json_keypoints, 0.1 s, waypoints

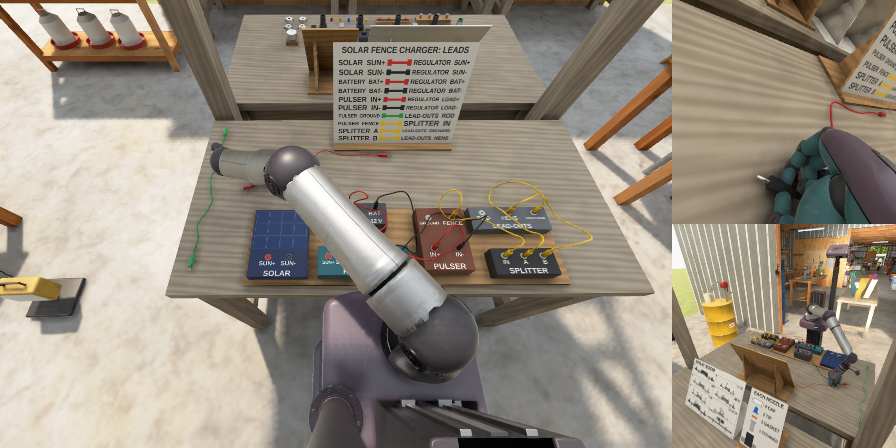R 606 391 845, 0 0 -100, 74 -68 0, 0, tips 17 34 105, 19 54 107, 6 44 71, -10 40 63, -21 39 57. Base. Head 0 62. Camera 7 156 1642, 47 0 -88, 0 -100 0
{"arm": {"points": [605.1, 390.8, 965.5, 598.1, 397.7, 845.5, 612.9, 384.2, 845.5], "thumb": [17.1, 34.0, 105.5], "index": [19.4, 53.6, 107.0], "middle": [6.2, 43.5, 70.6], "ring": [-9.7, 40.0, 62.8], "little": [-21.0, 39.4, 56.5]}, "base": [0.0, 0.0, 0.000], "head": [-0.001, 1.081]}

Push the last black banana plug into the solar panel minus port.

{"arm": {"points": [606.1, 390.7, 993.9, 598.0, 396.8, 873.9, 612.9, 383.5, 873.9], "thumb": [20.9, 58.4, 90.6], "index": [24.3, 30.0, 89.5], "middle": [6.3, 43.6, 66.5], "ring": [-9.6, 40.0, 58.8], "little": [-20.7, 39.4, 53.8]}, "head": [0.002, 1.077]}
